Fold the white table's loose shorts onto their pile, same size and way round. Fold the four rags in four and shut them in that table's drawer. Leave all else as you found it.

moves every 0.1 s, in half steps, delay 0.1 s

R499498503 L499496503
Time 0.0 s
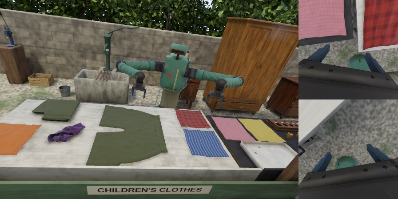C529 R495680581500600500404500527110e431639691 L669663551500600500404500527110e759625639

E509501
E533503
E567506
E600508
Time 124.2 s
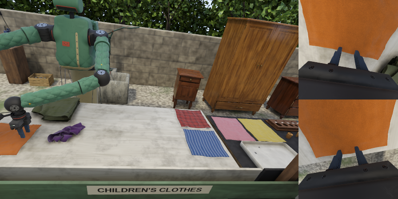C529 R279683417500600500510500401040e196590508 L333683423500600500490500600039e430605504

R502522504 L502524504
R500520502 L502520502e474510496
R500516502 L502516502
R502510502 L502510502
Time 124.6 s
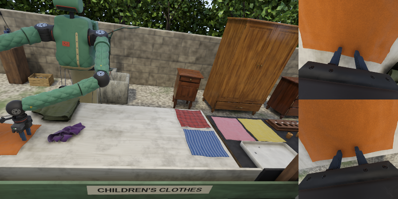C529 R279689418500600500510500401040e198593507 L333689423500600500490500600039e429608504

R502504502
hold
hold
R502504502500500500490 L502504502500500500492
R502504502500500500490
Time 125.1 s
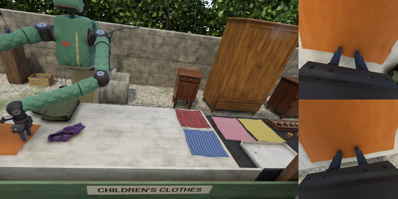C529 R279689417500600500510500401040e198593507 L333689423500600500490500600039e428608504

R502504502500500500490
hold
hold
hold
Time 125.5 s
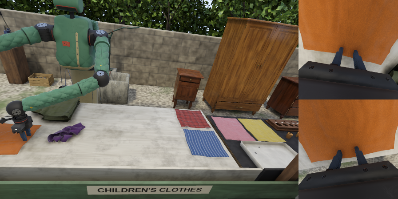C529 R279689417500600500510500401031e198594507 L333689423500600500490500600032e428608504

R502504504500500500504
L502504502500500500503
R502504504500500500497 L502504502500500500495
hold
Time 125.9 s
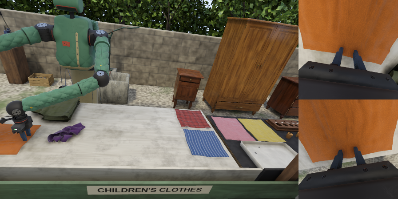C529 R279689417500600500510500401034e198594507 L333689423500600500490500600034e428608504

L502504504500500500490
hold
L502504504500500500504
hold
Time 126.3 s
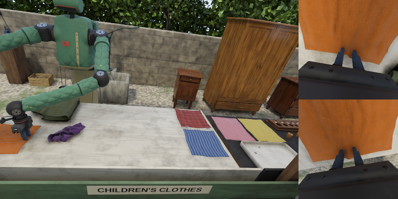C529 R279689417500600500510500401028e198594507 L333689423500600500490500600025e428608504

R500504504500500500491 L502504502500500500497
hold
R500504504500500500503
L502504504
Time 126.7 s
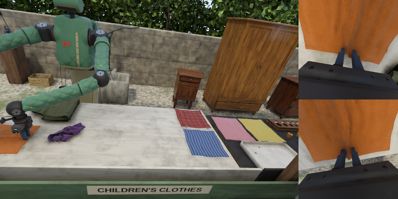C529 R279689417500600500510500401019e198594507 L333689423500600500490500600022e428608504

R500504502500500500496 L502504504500500500490
L502504504500500500490
L504504502500500500504
hold
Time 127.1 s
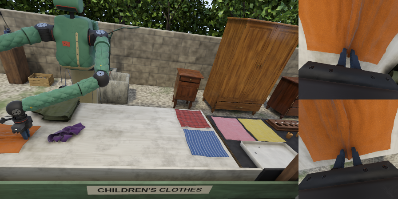C529 R279689417500600500510500401015e198594507 L333689423500600500490500600012e428608504

hold
hold
R500504504500500500492 L502504504500500500492
R500504504500500500492 L502504504500500500492
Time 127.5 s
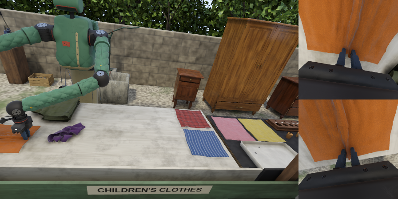C529 R279689417500600500510500401006e198594507 L333689423500600500490500600016e428608504

R500504504500500500495 L504504504500500500494
L504504502
hold
hold
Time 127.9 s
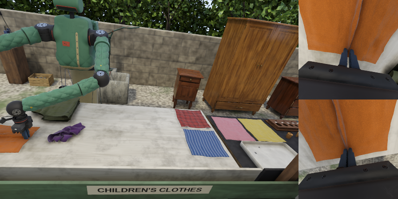C529 R279689417500600500510500401002e198594507 L333689423500600500490500600005e428608504

hold
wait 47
R500482502 L502482502
R498456502e504484492 L502456502
R500428502e500472492 L502428502500500500495
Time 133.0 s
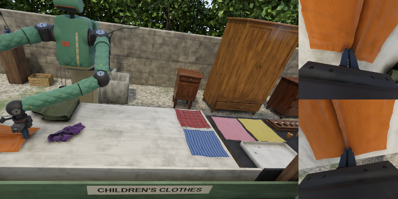C529 R279686417500600500510500401002e197592508 L333686423500600500490500600004e429606504

R500410502e500468492 L502412504
R502404504e500466492 L502404504
R504406504 L502406504
R508400502 L506400504
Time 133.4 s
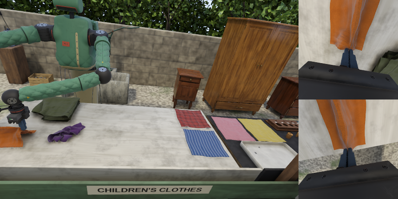C529 R279669417500600499510499401002e194585508 L334669423500600500490500600002e432600503

R512400504 L514400502e502454488
R518404504 L518406504
R522414506 L522414506
R530432508e524480480 L528432508
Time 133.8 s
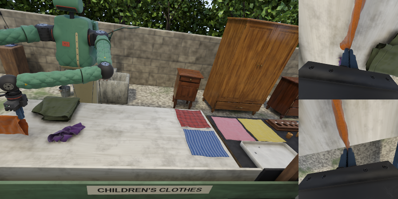C529 R282646418500600500510500401002e192575508 L337646424500600500490500600002e438588501

R536454510e528486478 L536454510
R552468512e538494472 L552468512
R568474514 L568472514
R586474516 L584476516
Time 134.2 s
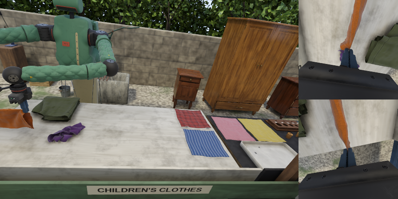C529 R291639420500600500510500401002e195572505 L346639426500600500490500600002e444585503

R594478518 L596480518e562490528
R602482520 L602484520
R602486520e576506458 L602486520
R598492518e578506460 L598492518
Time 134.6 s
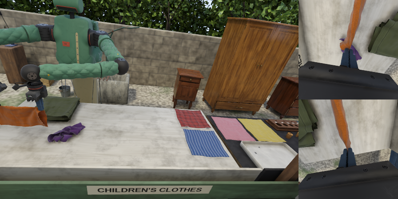C529 R314635424500600500510500401002e210571496 L369635429500600500490500600002e465582513

R592494514e578504462 L592494514
R588496514 L588496514
R588496512 L586496514
R586496512 L586496512
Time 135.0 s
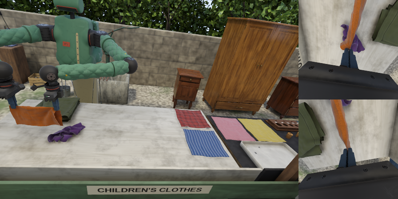C529 R334635426500600500510500401002e224571489 L389635432500600500490500600002e478581522

R584498514 L586498512e538498532
R584498514 L584498514
R586498514e586510476 L586498514
R586500514e588508478 L586500514
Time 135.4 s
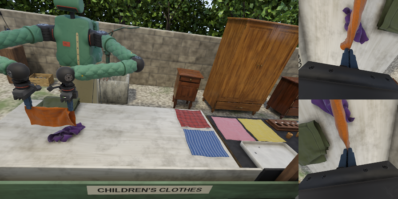C529 R353635428500600500510500401002e239572484 L408635434500600500490500600002e489580532

R584500512e586510482 L584500512
R582502512e588510484 L582500512
R582502512 L582500510
R582502512 L584502512
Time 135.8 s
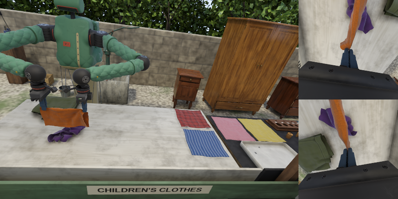C529 R372636431500600500510500401002e255573481 L427636437500600500490500600002e498579542

R582502512 L582502512
R586504512 L584504512e520498526
R584506512 L584506512e518496524
R584508512 L586506512
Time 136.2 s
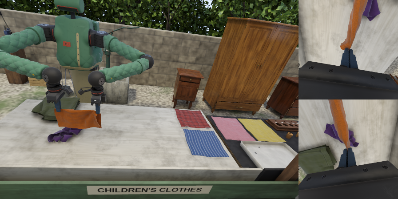C529 R389637432500600500510500401002e268574480 L444637438500600500490500600002e504579549

R580508512 L580508510
R564506510e586510506 L564506508
R544504506 L544504508
R522500504 L520498504500500498500
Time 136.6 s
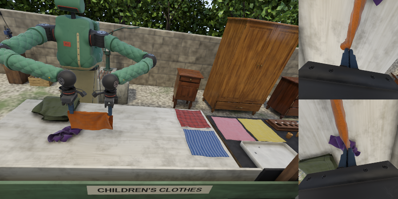C529 R406640434500600500510500401002e287575481 L461640440500600500490500600002e510578558

L504496502
hold
hold
hold
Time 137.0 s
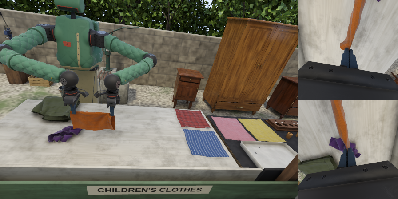C529 R407640434500600500510500401002e288576481 L462640440500600500490500600002e510578558

hold
hold
R496496502
hold
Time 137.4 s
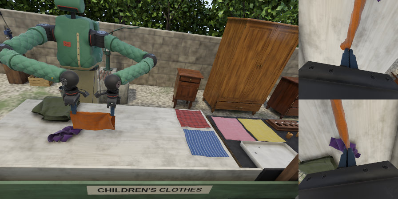C529 R407640434500600500510500401002e288576481 L462640440500600500490500600002e510578558

hold
hold
hold
R498496504
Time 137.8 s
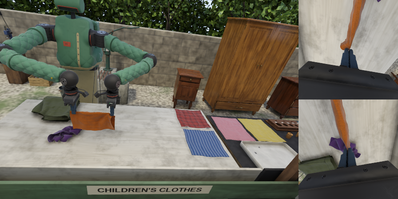C529 R407640434500600500510500401002e288576481 L462640440500600500490500600002e510578558

hold
hold
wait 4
B500501500
B500504500
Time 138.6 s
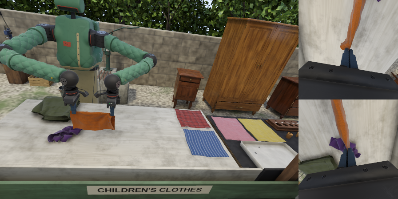C529 R407640435500600500510500401002e288576481 L462640440500600500490500600002e510578558

R498496502 B499508500
B499513500
B499518500
B499522500
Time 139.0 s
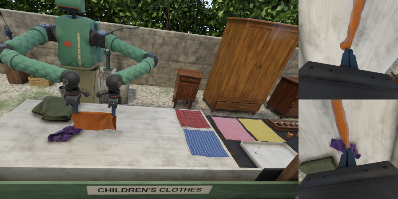C529 R411640435500600500510500401002e294576482 L466640441501600500490500600002e515578559

B498526500
B498530501
B498534501
B498536500
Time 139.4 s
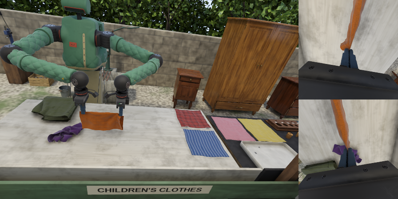C529 R423640437500600500510500401002e306576484 L478640443500600500490500600002e528578562

B498540500
B497543501
B497544501
B497547501
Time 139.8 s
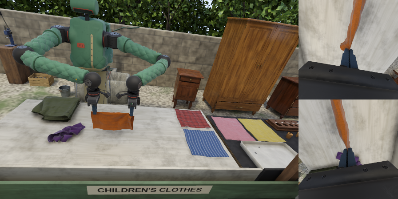C529 R441640440500600500510500401002e325576487 L496640446500600500490500599002e546578565

B497547501
B497548501
B497550500
B497549500
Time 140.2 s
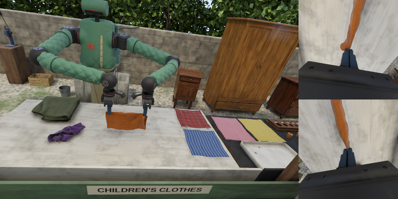C529 R462640444500600500511500401002e345576490 L517640450500600500490500599002e567578568

B497549501
B497548501
B497547501
B497544501
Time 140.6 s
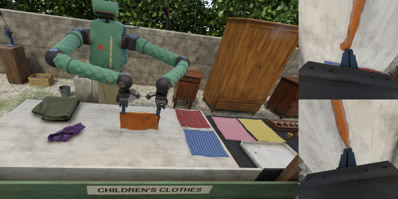C529 R483640447500600500511500401002e366576494 L538640454500600500490500599002e588578572

B498542501
B498541500
B498537500
B498534501
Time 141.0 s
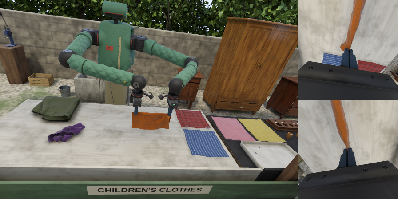C529 R499640450500600500511500401002e380576496 L554640456500600500489500599002e601578574

B498531501
B498527500
B498522500
B499519500
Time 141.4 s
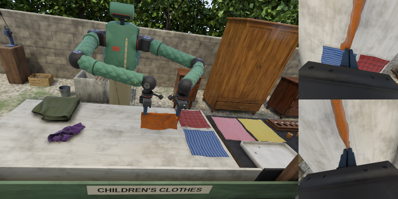C529 R514640453500600500511500401002e395576498 L569640459500600500489500599002e617578577

B499514500
B499509500
B500505500
hold
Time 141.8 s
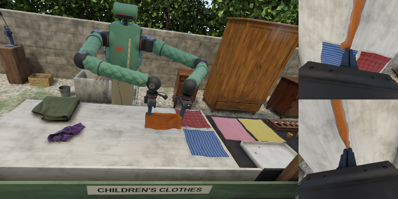C529 R520640454500600500511500401002e400576499 L575640460500600500489500599002e622578578

hold
hold
hold
hold
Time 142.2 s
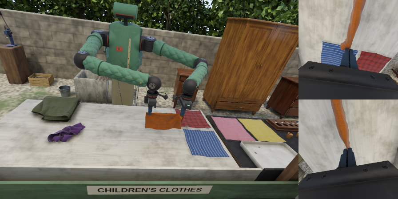C529 R520640454500600500511500401002e400576499 L575640460500600500489500599002e622578578

hold
hold
R496496502
hold
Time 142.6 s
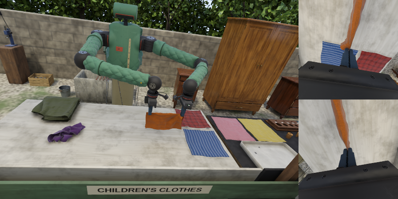C529 R520640454500600500511500401002e400576499 L575640460500600500489500599002e622578578

hold
hold
hold
R490510504496500500500 L490508504496500500500
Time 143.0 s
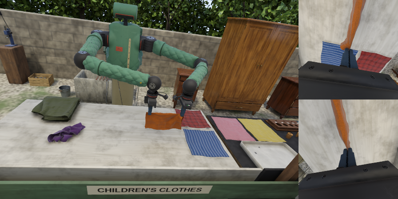C529 R520640454500600500511500401002e400576499 L575640460500600500489500599002e622578578

R482524506492500500500 L482522504492500498500
R476536508488500498500 L476534506486500498500
R472540510484500498500 L472540510484500500500
R474542518484500498500 L476542516484500500500
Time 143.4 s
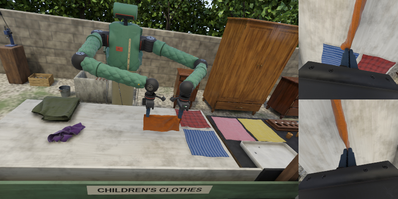C529 R516646454501600493511493401002e396578499 L571646461501600493489507599002e622580580

R478540522482502498500 L478540518482500498500
R486534522482502498500e492516502 L486536520480500498500
R490534524480500498500e496514502 L492534524480500498500
R494530530474500498500e498512502 L494532532476500498500
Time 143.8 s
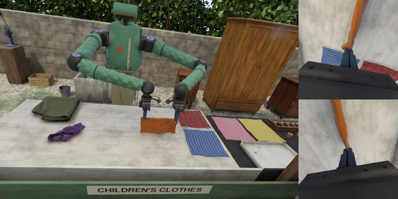C529 R512656459503597478510478403002e388581499 L567656465503597478490522597002e626585588

R494528538470500498500 L494528538470500498500
R494524542470500498500 L494524542468500498500
R492524546470500496500 L494524544468500496500
R492524544472500496500 L494524544472500496500
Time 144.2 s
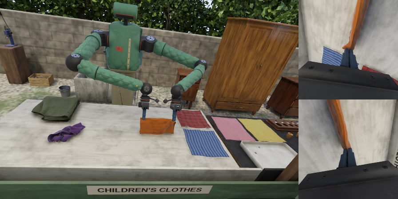C529 R511662468505590456509456411002e385583499 L566663473505590456490544589002e631587602

R494526542476500498500 L494524544476500498500
R494526544478500500500e516520504 L494524544478500498500
R494524546480500498500e518520504 L494522544480500498500
R494522544480500498500e518522504 L494522544480500498500
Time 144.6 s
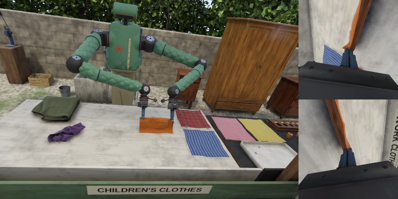C529 R510668477506581442508441419002e386586500 L565668483506581442491558581002e634588612

R494524544480500498500e518524504 L494524544480500498500
R494524544482500498500 L494524544482500498500
R494524544486500500500 L494522544486502498500
R494524544488500500500 L494524544488502498500
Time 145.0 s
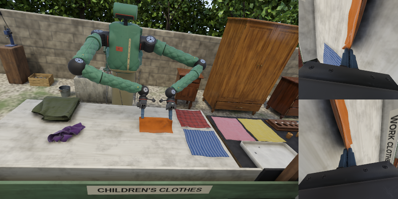C529 R510674487507573432508431428002e389591501 L564674492507573432493569572002e636590621

R494526542486500498500 L494526542486500500500
R494526544488500498500 L494526544488500500500e502508520
R492524546490502500500 L494524544490500498500e502504514
R494522544492502500500 L494520544492500498500
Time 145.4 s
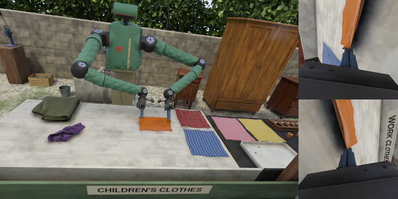C529 R509680495508567426507426433002e391596502 L564680500507567426493574567002e636591626

R494522544494500500500e520522508 L494520544
R494516536e516516506 L496518538498500500500
R496510526498500500500e512512504 L496512526498500500500
R496504514 L496504514
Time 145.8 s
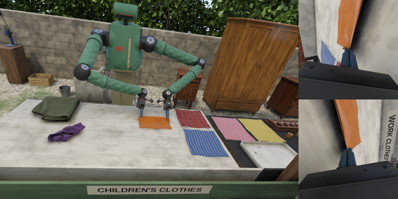C529 R508684503508565424507424436002e394600503 L563684509507565424493576564002e637590630

hold
hold
hold
R498496502500500500518 L498496502498500500518
hold
